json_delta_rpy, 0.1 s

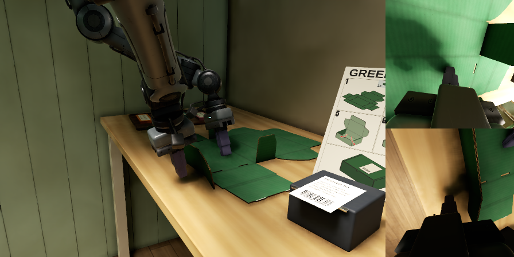R 265 -126 34, 26 13 -96, 97 -3 25, 0. L 454 -22 16, 8 -34 -94, -3 -94 34, 0. Base. Camera 11 -723 322, 41 87 -28, 90 -43 0

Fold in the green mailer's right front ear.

{"right": {"position": {"x": 11.8, "y": -11.7, "z": 1.0}, "rotation": {"roll": 0.0, "pitch": 0.0, "yaw": 1.5}}, "left": {"position": {"x": 1.9, "y": -0.7, "z": 0.0}}}
